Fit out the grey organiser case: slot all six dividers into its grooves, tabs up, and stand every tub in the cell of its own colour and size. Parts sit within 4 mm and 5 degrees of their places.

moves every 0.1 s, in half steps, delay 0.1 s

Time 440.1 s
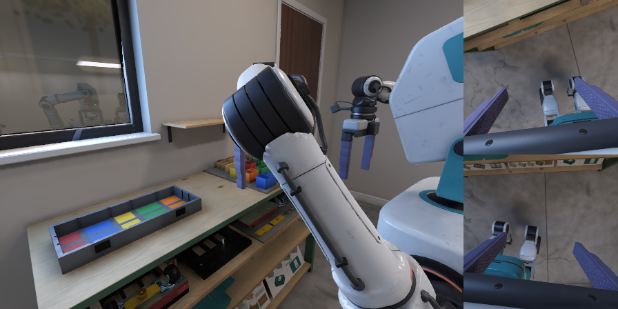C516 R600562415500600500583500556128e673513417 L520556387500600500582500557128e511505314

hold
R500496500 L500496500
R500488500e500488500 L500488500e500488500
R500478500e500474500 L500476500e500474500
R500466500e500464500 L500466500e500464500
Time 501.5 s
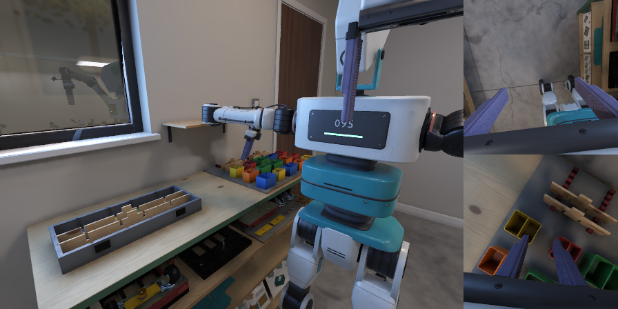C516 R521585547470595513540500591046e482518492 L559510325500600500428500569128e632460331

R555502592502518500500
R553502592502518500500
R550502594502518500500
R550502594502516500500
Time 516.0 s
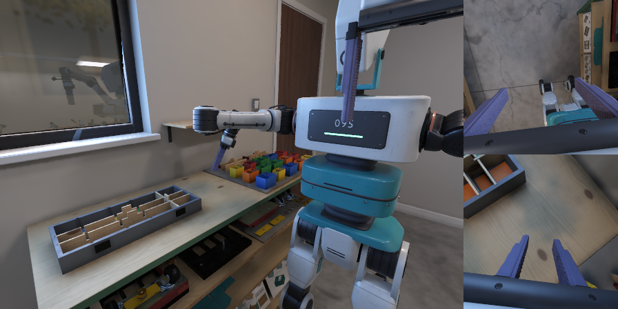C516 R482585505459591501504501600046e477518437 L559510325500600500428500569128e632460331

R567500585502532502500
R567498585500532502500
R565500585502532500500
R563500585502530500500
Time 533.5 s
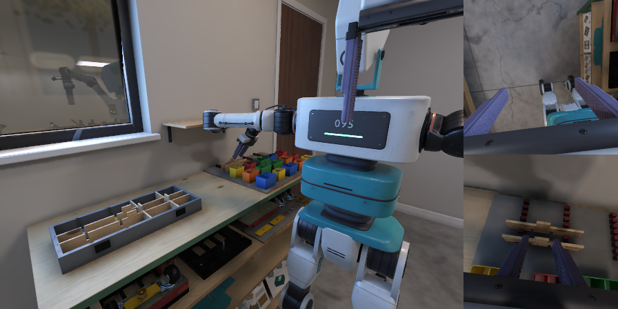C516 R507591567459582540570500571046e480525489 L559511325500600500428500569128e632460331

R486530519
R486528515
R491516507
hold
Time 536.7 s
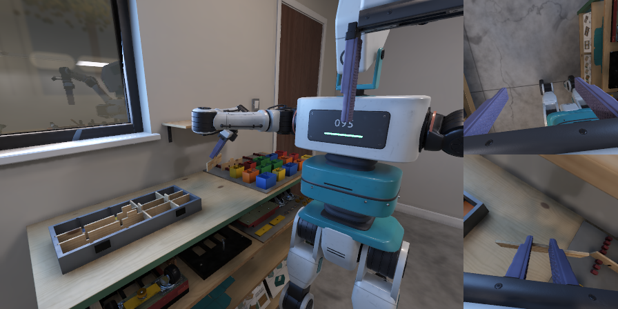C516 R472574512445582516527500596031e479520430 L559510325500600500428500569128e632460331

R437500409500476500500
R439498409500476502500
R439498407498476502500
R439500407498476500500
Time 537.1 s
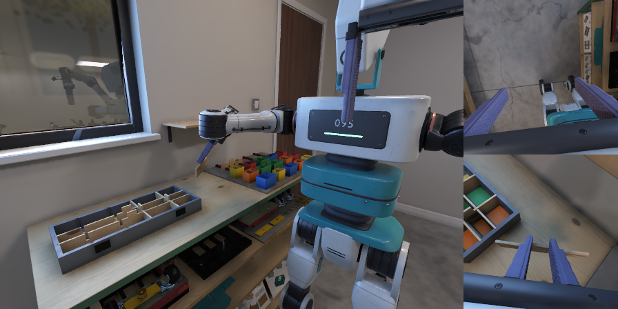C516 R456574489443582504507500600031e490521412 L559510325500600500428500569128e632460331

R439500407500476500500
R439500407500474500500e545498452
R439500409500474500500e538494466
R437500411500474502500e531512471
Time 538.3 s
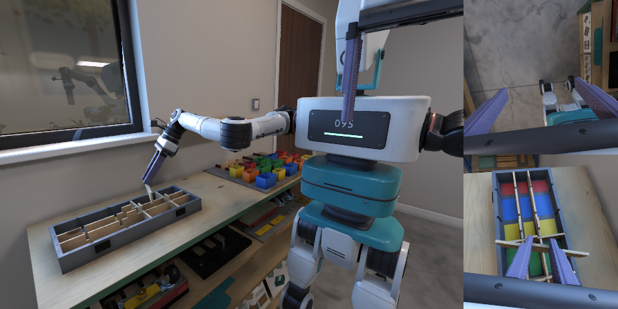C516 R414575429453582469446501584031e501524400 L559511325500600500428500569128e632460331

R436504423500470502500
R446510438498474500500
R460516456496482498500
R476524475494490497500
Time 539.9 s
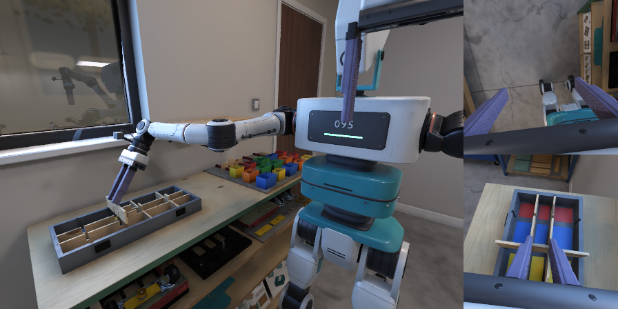C516 R400584413463582456429506570031e492528409 L559510325500600500428500569128e632460331

R500508500
R500506502
R498506502
R498506502502500500500
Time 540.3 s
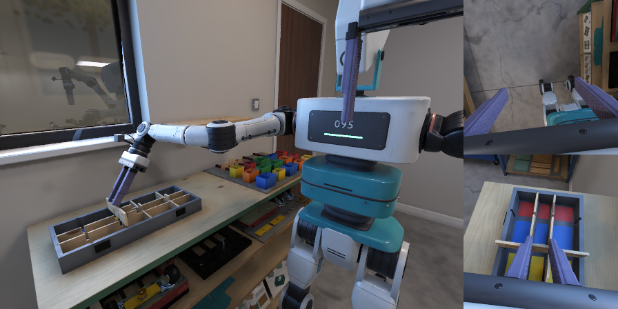C516 R400585414463582456429506570031e492528409 L559510325500600500428500569128e632460331

R500506500504500502500
R502506498504500504500
R502508498506500505500
R502510498504500504500
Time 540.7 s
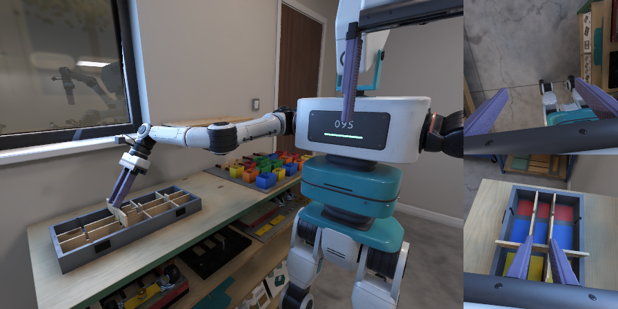C516 R400586413461582458429502570031e494530407 L559510325500600500428500569128e632460331

R502510500502500502500
R500510500e500498500
R500508500
R500506500
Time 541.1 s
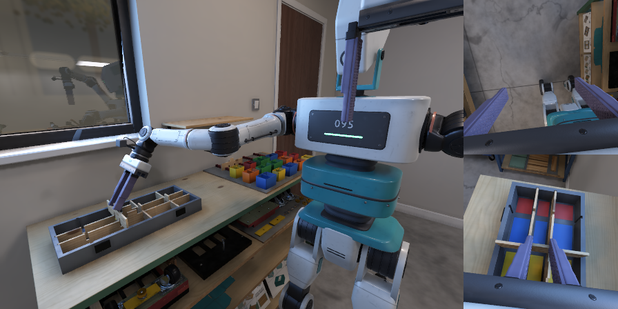C516 R400588413460582459429500570031e494530407 L559510325500600500428500569128e632460331

R500504500
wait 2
R500500500
R500502500
R500506498
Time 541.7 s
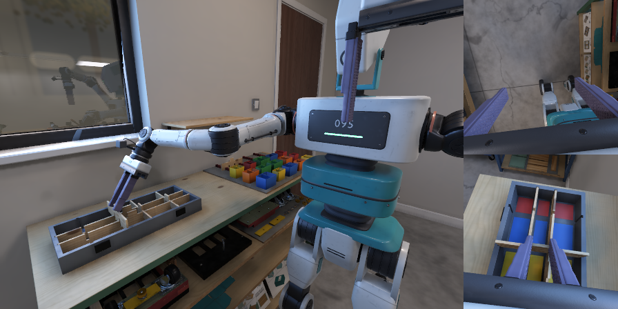C516 R400589413460582459429500570031e494531407 L559510325500600500428500569128e632460331

R500510498
R500510498
R500510500
R500510500
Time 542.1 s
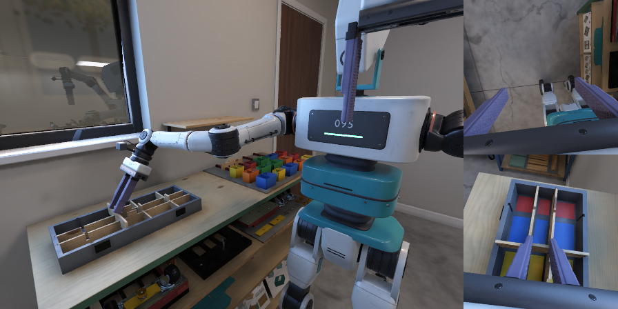C516 R400592413460582459429500570031e494532407 L559510325500600500428500569128e632460331

R500512500
R500512500
R500512502
R500512502
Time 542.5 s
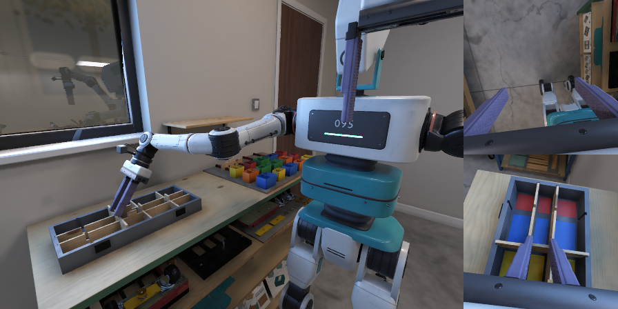C516 R400594413460582459429500570031e495533407 L559510325500600500428500569128e632460331

R500510500
R500510500
hold
R500502500
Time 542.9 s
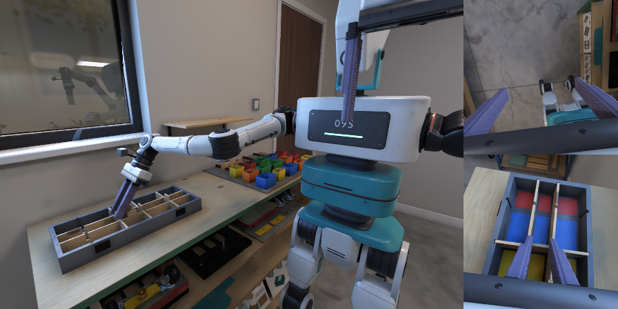C516 R400596413460582459429500570031e495534407 L559510325500600500428500569128e632460331

hold
hold
R500502500500500500511
hold
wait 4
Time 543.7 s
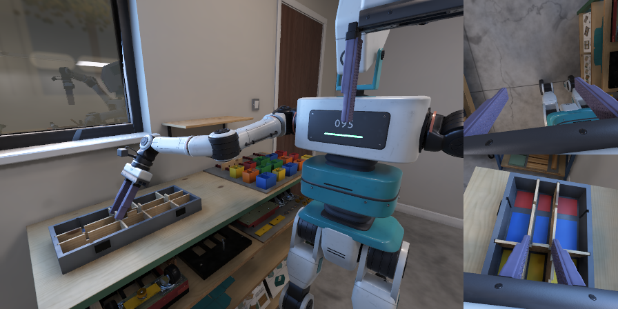C516 R400596413460582459429500570042e495535407 L559510325500600500428500569128e632460331

R504490504
R511476511
R522462524500502500500
R532454538500506500500e507470487
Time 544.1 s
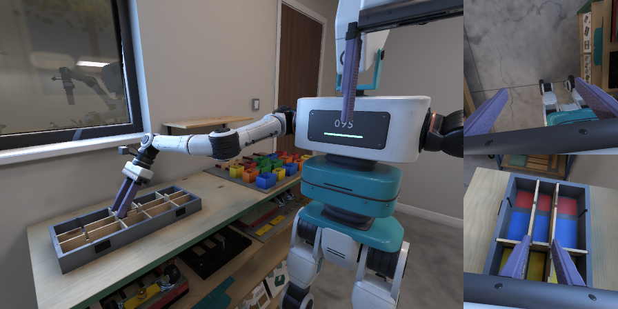C516 R402593415460582459429500570042e495533406 L559510325500600500428500569128e632460331

R540462557500512500500
R549480573498518500500
R554492584498524502504
R557498590500528502500
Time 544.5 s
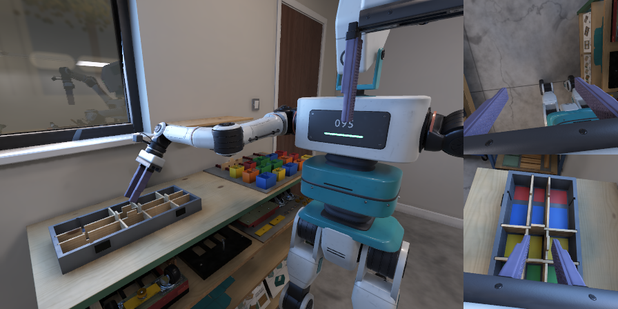C516 R412586429455581463437500578042e498530403 L559510325500600500428500569128e632460331

R559498593500528500500e502498498
R558498595498528500500e496496504
R558498595500528500500e491498509
R560500595500528500500e486504515
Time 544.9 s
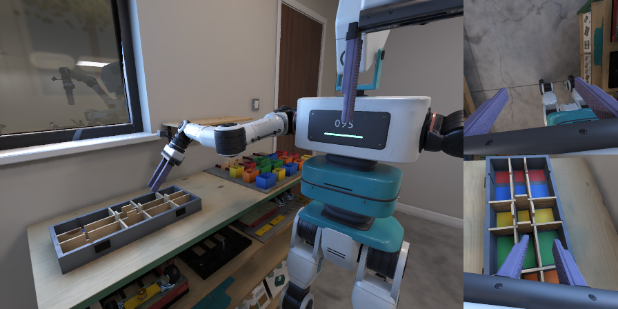C516 R425585449446580473456500590046e498530402 L559510325500600500428500569128e632460331

R560500595500528502500e482504518
R558500595500528502500e478502522
R558498595500528500500e473506529
R560498595500528500500e468504537
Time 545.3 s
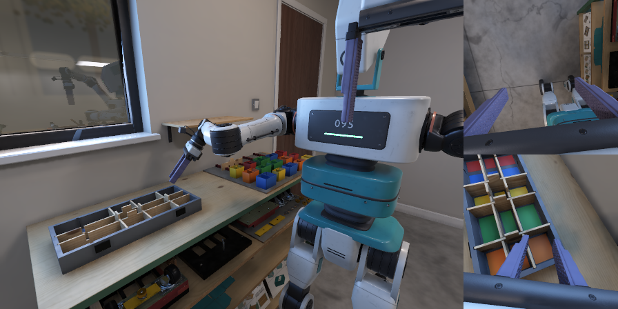C516 R440584473440579487479500598046e493531408 L559510325500600500428500569128e632460331

R560500597500528502500e463504544
R560502595500528502500e462508552
R560502595500528500500e461508562
R562500595500528500500e461506568
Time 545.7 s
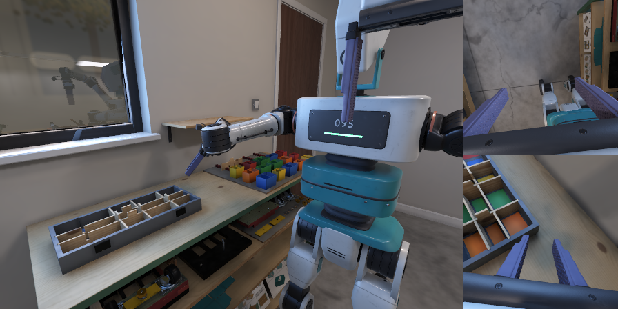C516 R452584491438578498497501600046e485532420 L559510325500600500428500569128e632460331

R562500595502528502500e464506577
R562502595502530502500e468504579
R562502595500530500500
R562502595500528500500
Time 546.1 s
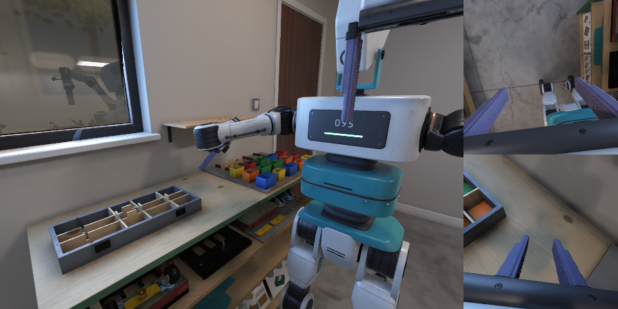C516 R466585512438577512520500598046e477533438 L559511325500600500428500569128e632460331

R562502595502528502500
R562502595502528502500
R562502595502528500500
R564502595502530500500
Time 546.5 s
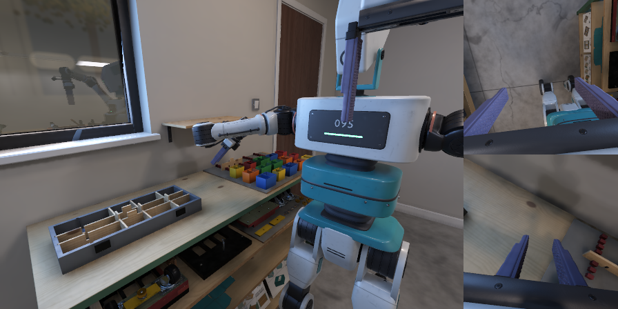C516 R480585534441576525540500592046e475534459 L559510325500600500428500569128e632460331

R564504595502530502500
R564504595502528502500
R563504591502528500500
R561504589502528500500
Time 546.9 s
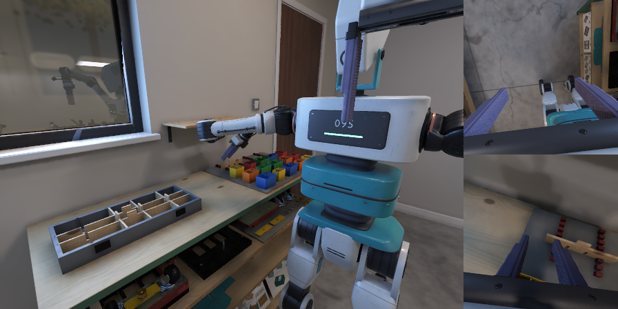C516 R496586557447575540561500579046e477532479 L559510325500600500428500569128e632460331

R546508575502522500500
R526514555502516500500
R509514533
hold
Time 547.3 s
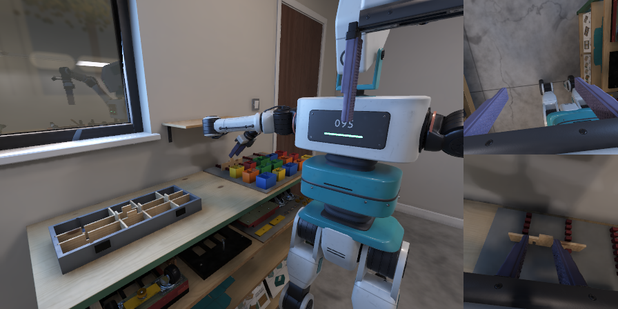C516 R503589570452574546570500571046e480531488 L559510325500600500428500569128e632460331

R500500502
hold
hold
R491512509
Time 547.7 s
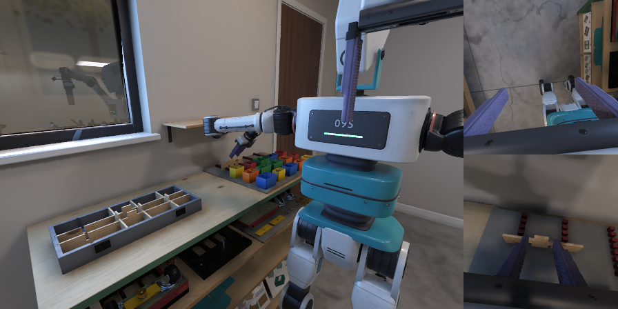C516 R503589570452574547570500571046e480531488 L559510325500600500428500569128e632460331

R482524520500502500500
R480530522
R482528518
R489516509
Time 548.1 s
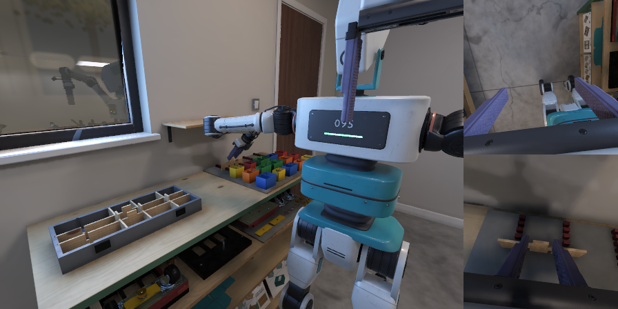C516 R498595575453575547571500571046e480531489 L559510325500600500428500569128e632460331

R498504504
R500500500
R500500500500500500474
hold
hold
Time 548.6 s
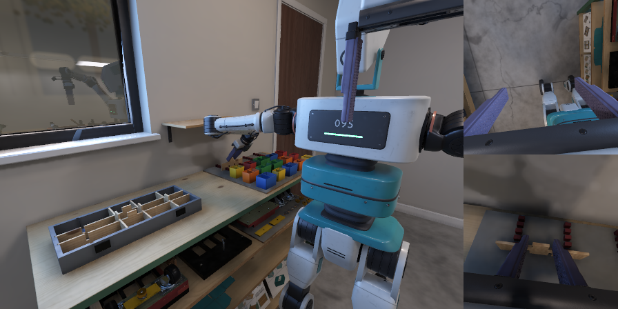C516 R498595575453574547571500571032e480531489 L559510325500600500428500569128e632460331

hold
hold
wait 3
R500484500
R502468498
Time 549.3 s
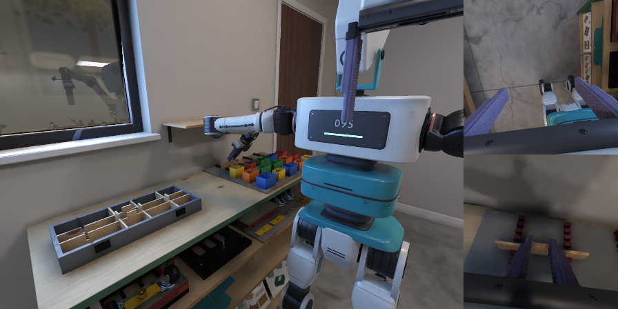C516 R498594575453574547571500571031e480531489 L559510325500600500428500569128e632460331

R507458493
R514452483
R523442472
R526438463500496500500
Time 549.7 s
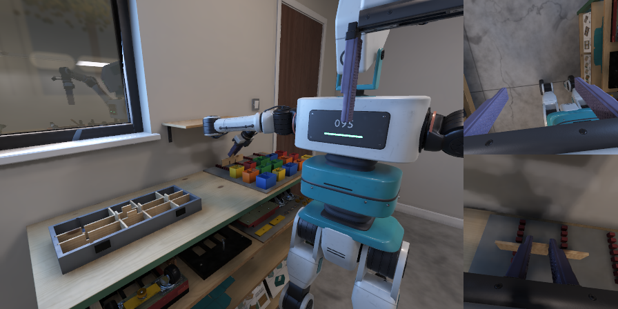C516 R502583571453575547571500571031e480531487 L559510325500600500428500569128e632460331

R505450448500488500500
R481470436500482500500
R458486421500474500500
R443496410500468500500e480484438
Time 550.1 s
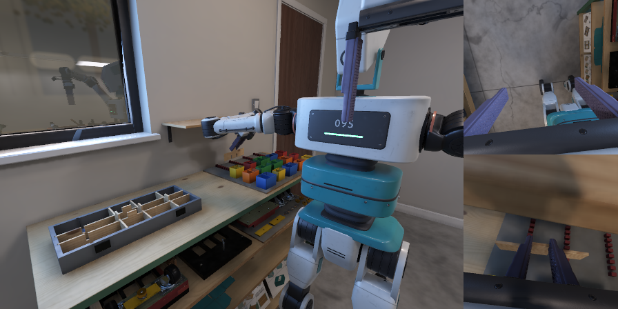C516 R498575557448574541561499579031e478533480 L559510325500600500428500569128e632460331

R437498407498468502500e479456431
R437498407498470502500e484442426 Le500500502
R437498407500470500500e492436421
R437496407500470500500e499434417
